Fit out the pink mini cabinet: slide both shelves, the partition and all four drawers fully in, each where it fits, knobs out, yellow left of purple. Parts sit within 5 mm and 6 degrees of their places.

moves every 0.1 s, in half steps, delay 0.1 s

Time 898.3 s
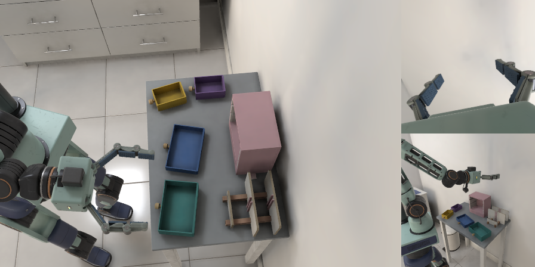C564 R474686311599513498502502600138e347629359

hold
B505502500
B517507500
B530512500
B535514500
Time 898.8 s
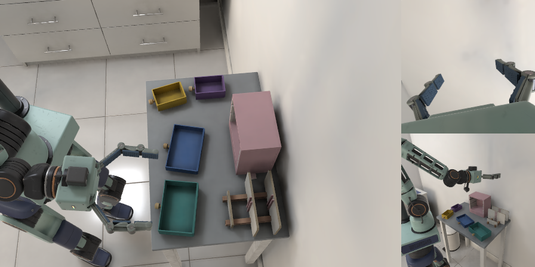C564 R476685311599513498502502600138e350629360

B529511500
B514506500
hold
hold
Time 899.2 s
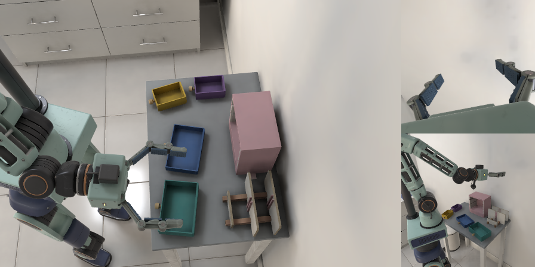C564 R490686313599513498502502600138e363629361

hold
hold
hold
hold
hold
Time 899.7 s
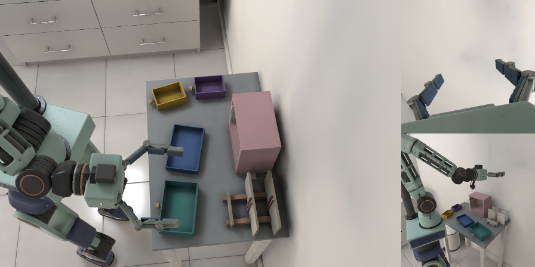C564 R489686313599513498502502600138e362629361

R502504506497498503500
R504508515493494504500
R510514525485488507500
R514524535479482509500
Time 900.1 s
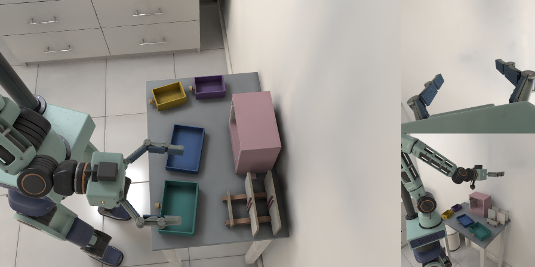C564 R490687315599515500499506600138e362629361

R514532545473476512500
R513538557466470512500
R511546564462464513500e520494484
R507556572456458516500
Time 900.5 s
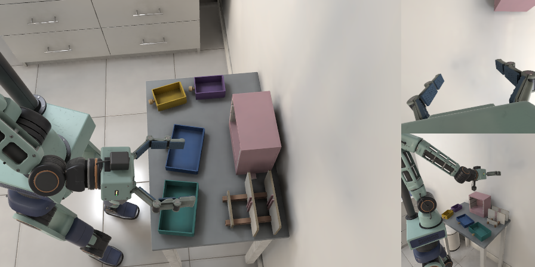C564 R492693324596523512482524595138e366628359

R501564574451454516500
R494572578446446516500
R484578578443440516500
R474584573442434514500
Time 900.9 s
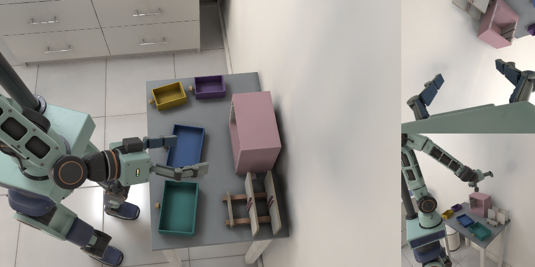C564 R492709342582546535443554562138e373627356

R464584563442428511500
R455588552442424511500
R447590543439416511500
R442586527442412511500
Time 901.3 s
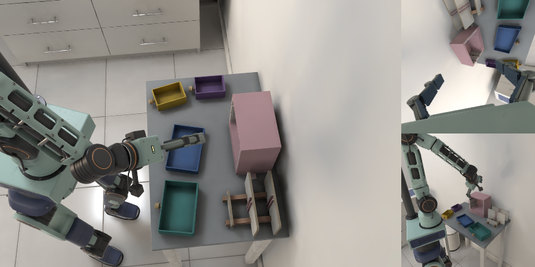C564 R484728355553571547422562495138e382626355

R439580511444408510500
R441574494446406510500
R444566479449404511500
R451558462449400511500
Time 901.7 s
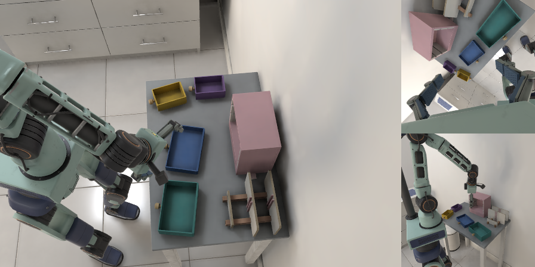C564 R471745356516592536449539423138e392627354

R464544452453404512500e547506516
R476534442455402514500
R491524438457400517500
R505514437460408517500
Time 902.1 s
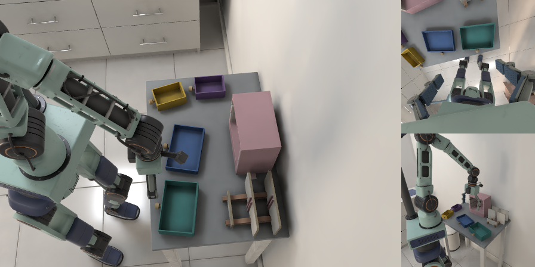C564 R464753347494599509508510401138e403628357

R517504439463412518500
R530496445464416519500
R540490451466422518500e533512530
R547486459466428518500
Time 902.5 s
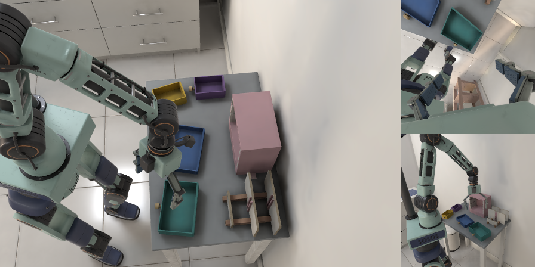C564 R469754333486594470575490435138e412630361

R550482469470436517500
R551480477473442517500
R549482484476448515500
R546484490479456512500
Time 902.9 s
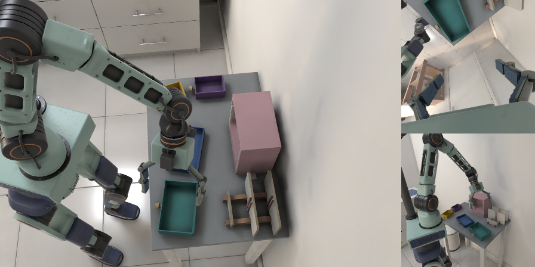C564 R479751327494585447596491475138e418633366

R542484494480464511500
R534486498484472508500
R523492499488480505500
R514494499493486504500
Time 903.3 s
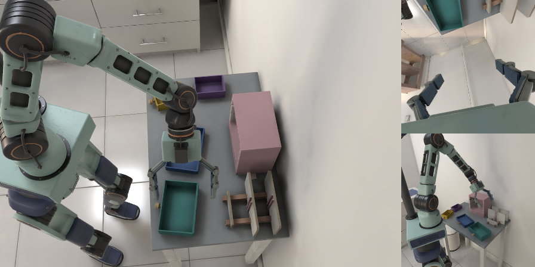C564 R488748326504576435600499505138e421634369

R507496499
hold
hold
R501502502500500500460
R516514507500500500460
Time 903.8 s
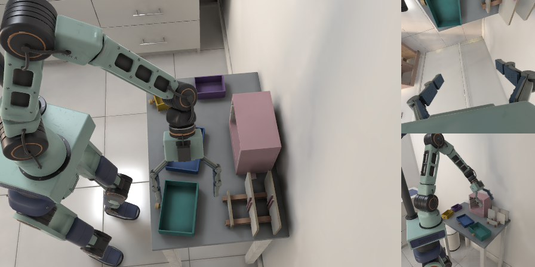C564 R490747326506574433600500510138e421635370

R533528512500500500460
R550546516500500500460
R561558520500500497460
R567562522500500497460
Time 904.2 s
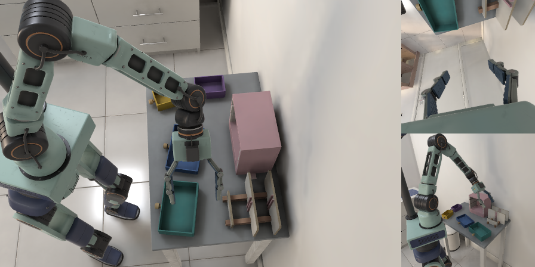C564 R496753328506574433600501510102e429639373

R572560521500498500460
R578556519500498500460
R584556517502498499471
R584552514
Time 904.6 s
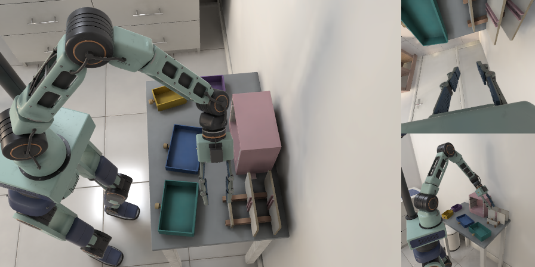C564 R512766333506574433600501510044e445652378

R581550511
R580550507
R575550503
R558546499
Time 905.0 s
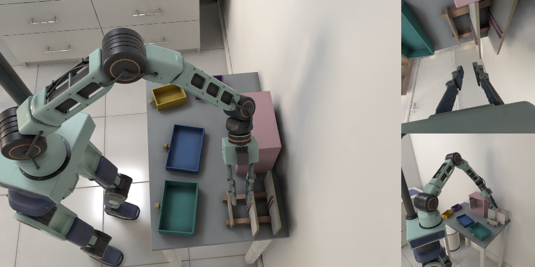C564 R528776335506575434600501510029e459668379

R538538492
R518522493
R506506498
R500498500499500498500
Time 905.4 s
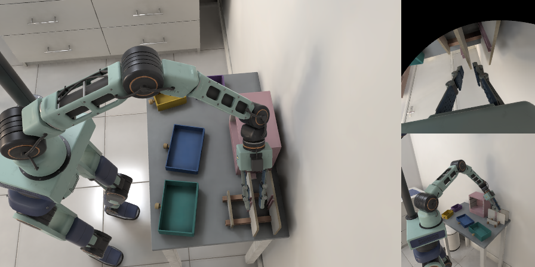C564 R539786334506575434600500510029e465679377

R500498500499500498500
R500500500
R500502497
R501518492
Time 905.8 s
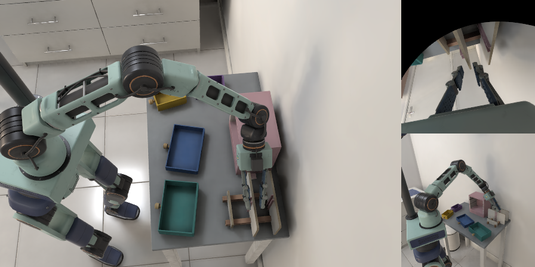C564 R539786334507574433600500510029e465679378

R502534483499500498500
R502540480
R500534482
R501526486
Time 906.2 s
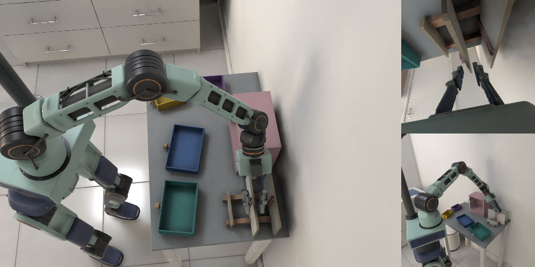C564 R539792331507574433600499510029e467683377

R501520489
R501512494
R500504500
hold
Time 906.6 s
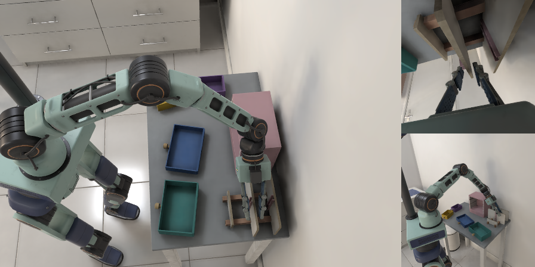C564 R539796329507574433600499510029e468686376

R501500502500500500470
hold
R500500500
hold
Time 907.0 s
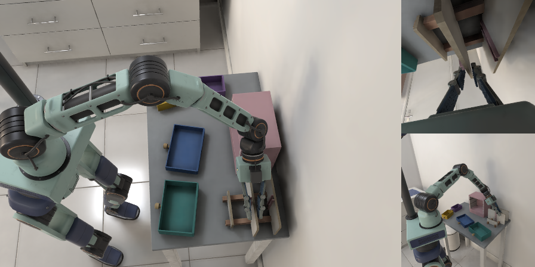C564 R539796329507574433600499510014e468686376

hold
hold
hold
hold
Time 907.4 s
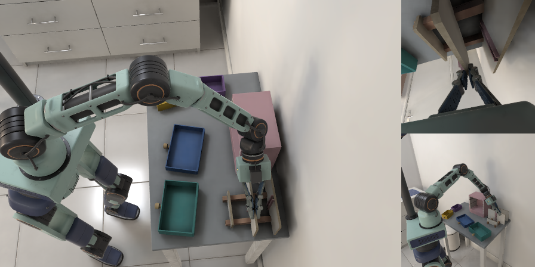C564 R539796329507574433600499510005e468686376

R498482501e494488505
R497462500501500502500e490474503
R492450499505506503500
R482452494511512507500
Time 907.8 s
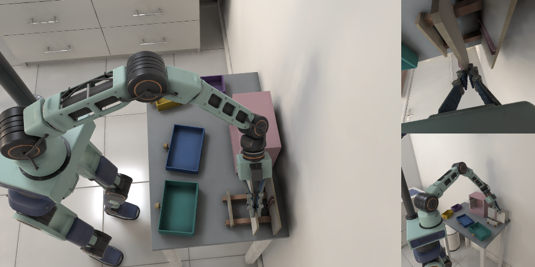C564 R539791329507574433600499509005e467684377

R460448492518518509500
R434448489522524511500
R419458496524526511500
R415470507526526510500
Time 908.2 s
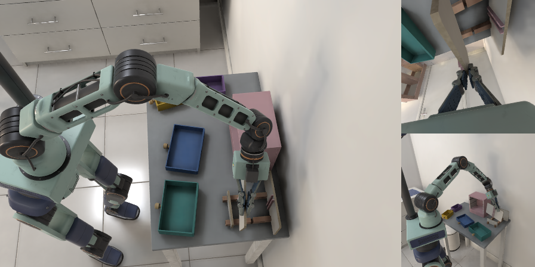C564 R528780328493583444600505495005e463672369

R423480519528526508500
R432486527528528508500
R440494534528528508500
R448500540529526507500
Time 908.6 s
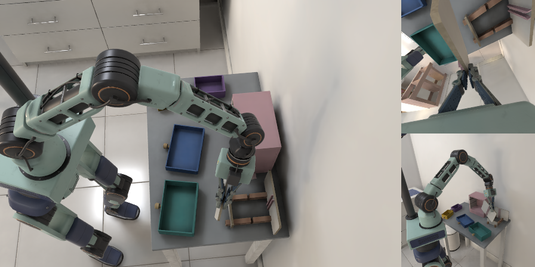C564 R512776332479591464597513478005e456661360

R453502544528528506500
R459504544528528503500
R461508547528528503500
R464508550528528503500
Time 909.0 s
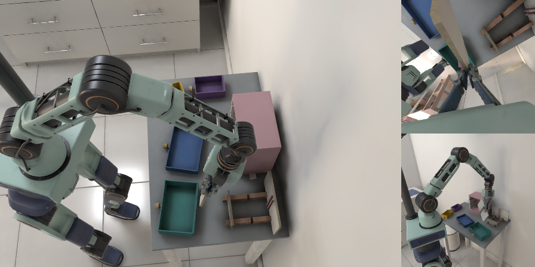C564 R502776341472595489590522462005e453656353

R467510551528526503500
R468510552528526503500
R469512551528528503500
R471514550527528501500
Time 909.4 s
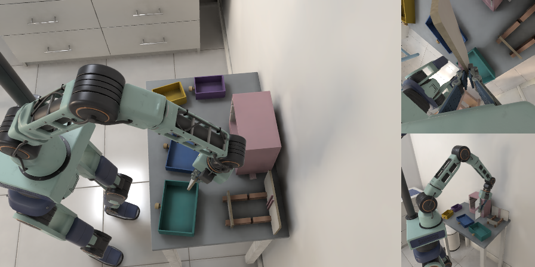C564 R495778353470594515581533451005e450654347

R471516550527528501500
R472514548527526501500
R474516547528526500500
R476516543528526500500
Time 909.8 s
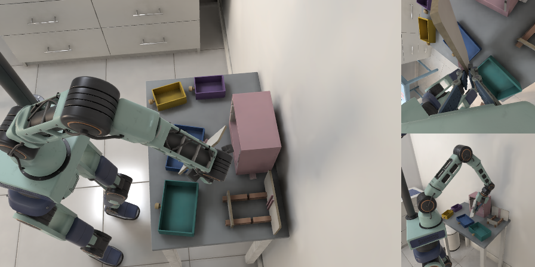C564 R489781364475589539569544443005e448654340

R476516543527528501500
R478516539527528501500
R481516536527528501500
R482516535527528501500
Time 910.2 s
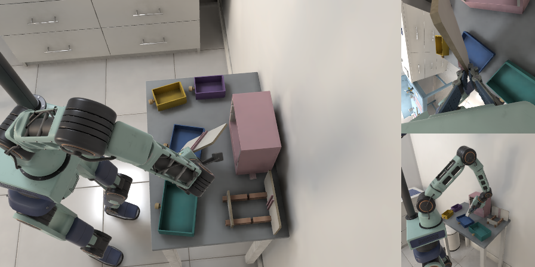C564 R484785373485578560556557440005e447656330

R485514533527526501500
R485514533527528501500e497536440
R488514530525528503500e496542439
R491514530525528503500e493550431
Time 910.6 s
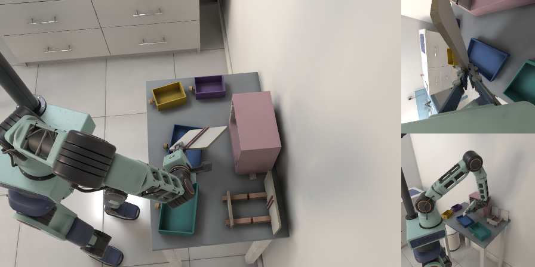C564 R481788380498565576543569442005e446662317

R496512529525528503500e489558429
R497512528525528503500
R500512528527528504500
R503512526525528503500
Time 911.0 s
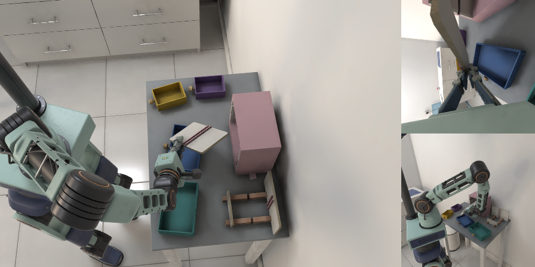C564 R480791386512551585531579448005e444675302

R504514527525528503500
R507512528527528504500
R512510527525528505500
R513510525524528504500
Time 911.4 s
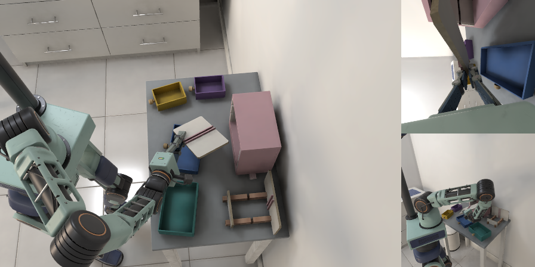C564 R481794392529534589519589459005e439695287

R515510524524528504500
R516510523527528504500e466610474
R521510522525528505500
R525510521525526505500
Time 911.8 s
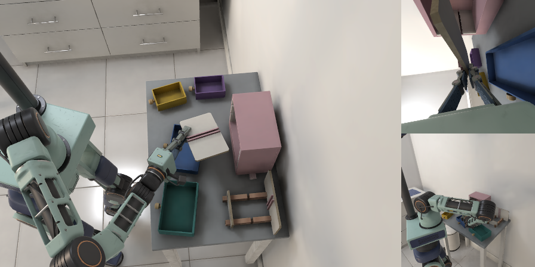C564 R485796398549517585508597477005e431719279

R527506517524524504500
R527504511524522504500
R525502508521518504500
R522500505515516503500
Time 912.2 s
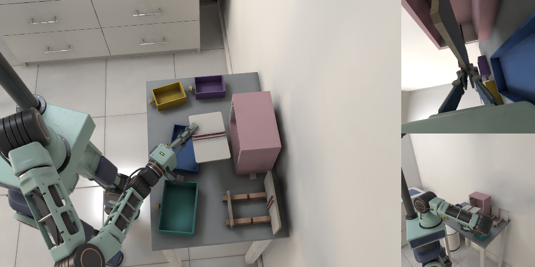C564 R490797401562505579502600492005e426740280

R513500503510508502500
hold
R500500500500500500500
hold
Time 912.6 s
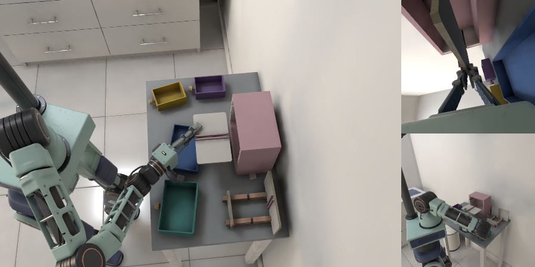C564 R493797402567499574500600500005e425747281

hold
R510502500
R520504499502498499500
R521504501
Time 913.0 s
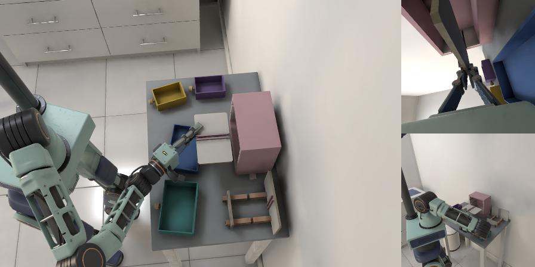C564 R495797402567499574500600500005e425747282

R521502501
R523500502
R523500502
R528500503
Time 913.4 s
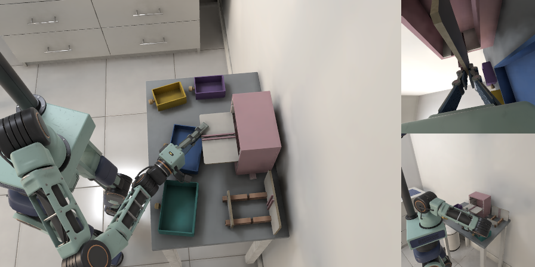C564 R499798402567499575501600501005e428746283

R539498504
R558498507
R573500507500498500500
R579500508
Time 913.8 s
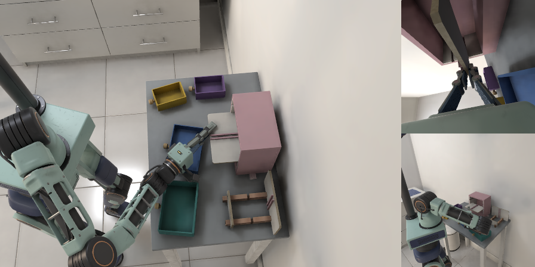C564 R508798403567499574501600501005e432746285

R577500509
R572498509
R563498508
R549500506
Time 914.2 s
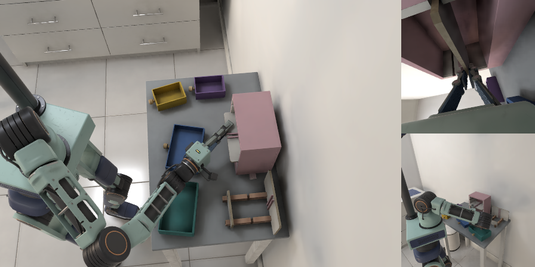C564 R522797404566499575501600501005e440745291

R535500505
R521500504
hold
hold
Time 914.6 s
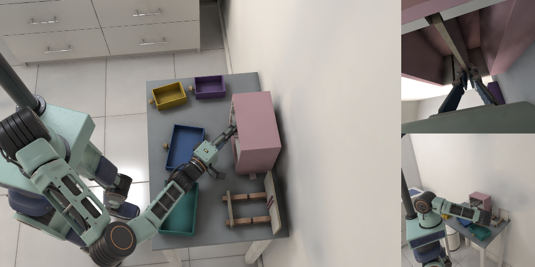C564 R527797405566499575501600501005e444744294

R508500504500500500512
hold
R505500503
hold
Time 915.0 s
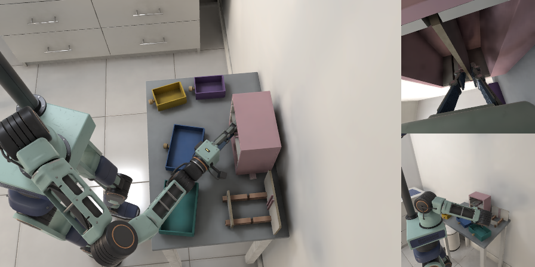C564 R528798405566499575500600501018e444744294

hold
hold
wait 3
R495500504499498498500
R489500509496494495500
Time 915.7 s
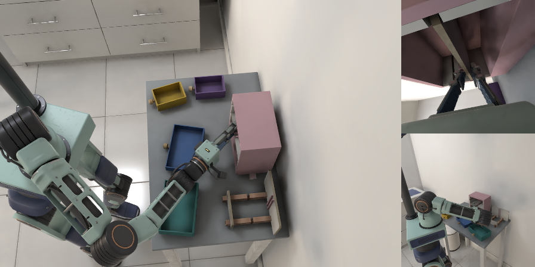C564 R528797405566499575501600501018e444744294

R480498514491488492500
R474498519487482487500
R465498524485478484500
R455500527482474484500e530452514
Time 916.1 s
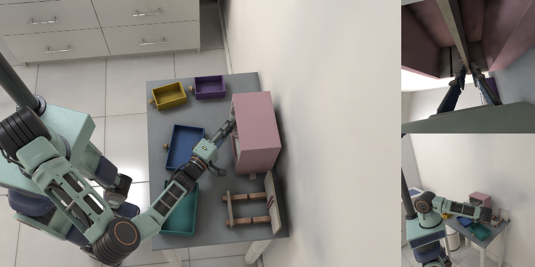C564 R523797409558500581509599494018e446740295

R445502527479468481500e538438521
R438504525477462478500
R428506520474456475500
R422508512471452474500
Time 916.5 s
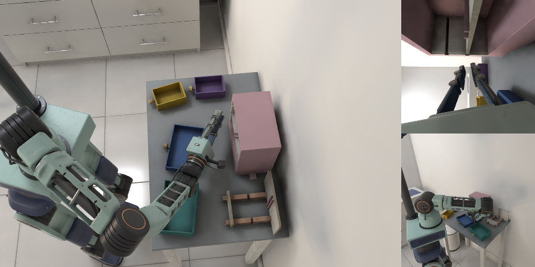C564 R511798414536508593527595482018e453729299

R418512500470448476500
R413514486467444475500
R412516469464440475500
R415514450461436478500
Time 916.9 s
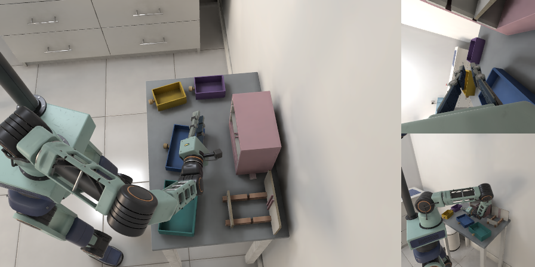C564 R492801413502527596553582476018e460711307

R423512431458436480500
R426508416455434483500
R428502406451434491500
R430496399442436496500
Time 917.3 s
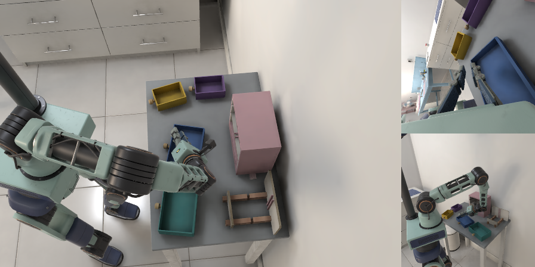C564 R477803400470553579572567482018e463688322

R439486394433438498500
R458472395432446496500e474412620
R482458393434452492500e462418609
R503444397437456487500e452426599
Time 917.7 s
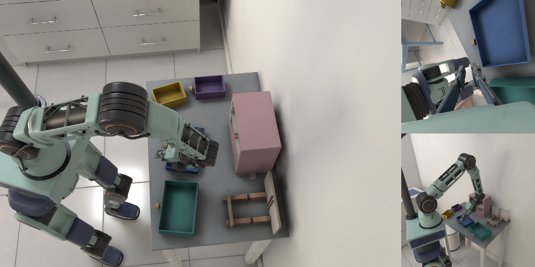C564 R464799375448582523582556486018e460667346

R521428405439460483500
R534418418445466478500
R543412429450468474500
R549408439454472473500
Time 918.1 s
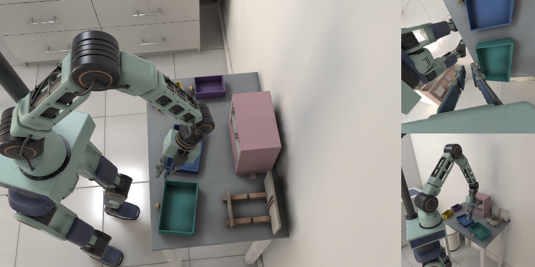C564 R468786357458589479591540489018e448651364

R549410455460476473500
R549412465466478471500
R542420476473482473500e441468525
R539426481477486475500e447474520
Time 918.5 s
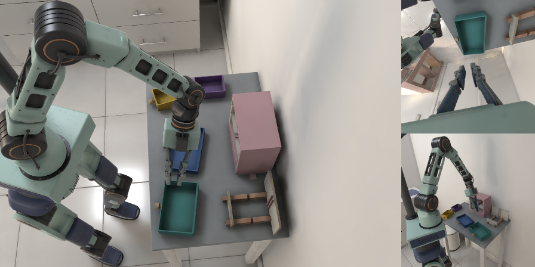C564 R480764346487583446599515500018e433641372

R531436487481488480500e456480513
R526446491485488481500
R522458495489492486500
R514470499492494491500
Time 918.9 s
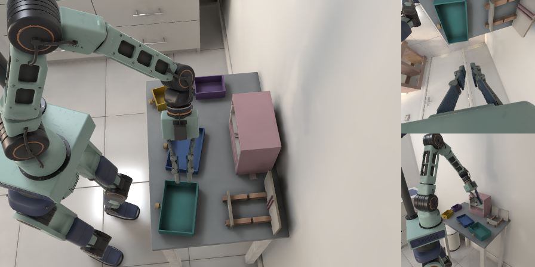C564 R486752343503577437600501507018e422636374

R509484498495496494500
R504492499
hold
R500500500
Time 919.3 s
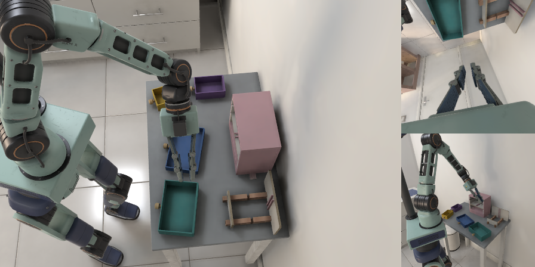C564 R488747343509574434599496510018e419635374

hold
hold
hold
R520510496
R542522494500500500512
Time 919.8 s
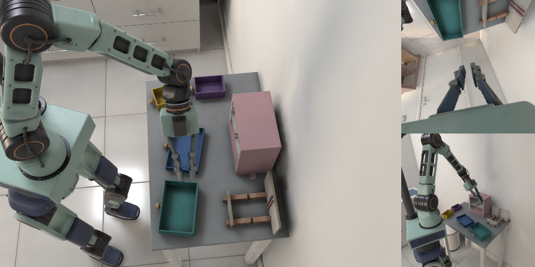C564 R488747343509574434599497510018e419635374

R565538491
R576548492
R583552491
R587550493e572558521
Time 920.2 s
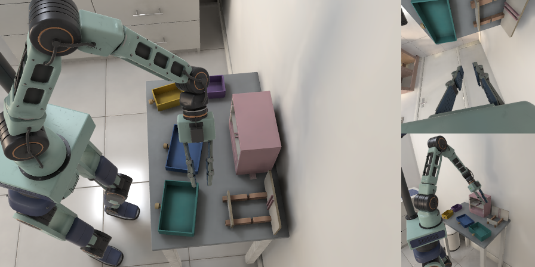C564 R501754341508574434600497509030e432642378

R591548495
R593546496
R593546494
R594546495
